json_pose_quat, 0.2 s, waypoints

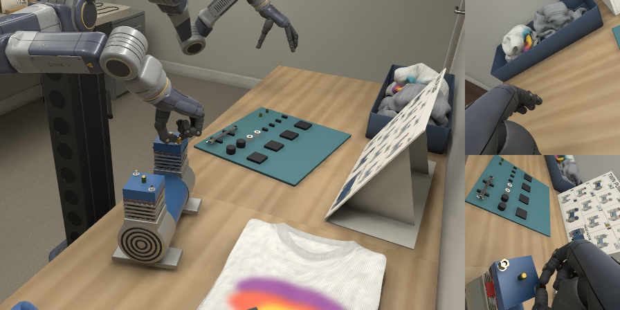R 436 -329 977, 0 1 -100, 51 86 0, 0, tips 17 35 106, 19 56 108, 7 45 69, -10 41 63, -22 40 57. L 374 447 975, 0 0 -100, -97 -26 0, 96, tips 15 12 123, 21 -106 124, 4 -106 125, -13 -107 122, -28 -104 102. Base. Camera 857 -1070 1425, -33 81 -49, 91 40 5
{"right": {"position": [0.436, -0.329, 0.977], "rotation": [0.003, -0.262, -0.965, -0.002], "gripper": 0.000, "thumb": [0.017, 0.035, 0.106], "index": [0.019, 0.056, 0.108], "middle": [0.007, 0.045, 0.069], "ring": [-0.010, 0.041, 0.063], "little": [-0.022, 0.040, 0.057]}, "left": {"position": [0.374, 0.447, 0.975], "rotation": [0.001, -0.793, 0.609, -0.001], "gripper": 0.096, "thumb": [0.015, 0.012, 0.123], "index": [0.021, -0.106, 0.124], "middle": [0.004, -0.106, 0.125], "ring": [-0.013, -0.107, 0.122], "little": [-0.028, -0.104, 0.102]}, "base": [0.000, 0.000, 0.000]}

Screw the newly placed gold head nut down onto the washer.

{"right": {"position": [0.435, -0.329, 0.977], "thumb": [0.020, 0.038, 0.104], "index": [0.019, 0.054, 0.106]}}
